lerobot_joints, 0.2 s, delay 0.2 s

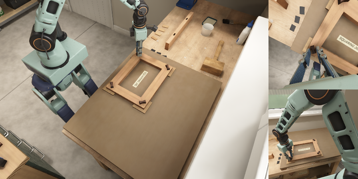R joints -41 28 8 109 -6 44 8, 339 345 90, 0 0 -100, 71 -71 0, 25. Torso joints 403. Base. Camera 754 -329 864, -31 46 -83, 83 55 0
{"j1.pos": -41.5, "j2.pos": 28.0, "j3.pos": 8.3, "j4.pos": 108.7, "j5.pos": -5.9, "j6.pos": 43.7, "j7.pos": 8.1, "grip.pos": 18, "t1.pos": 403.0, "forward.pos": 0.0, "left.pos": 0.0, "turn_left.pos": 0.0}

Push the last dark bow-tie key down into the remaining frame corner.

{"j1.pos": -41.2, "j2.pos": 26.6, "j3.pos": 8.6, "j4.pos": 108.2, "j5.pos": -5.6, "j6.pos": 45.6, "j7.pos": 7.8, "grip.pos": 18, "t1.pos": 403.2, "forward.pos": 0.0, "left.pos": -0.2, "turn_left.pos": 0.0}
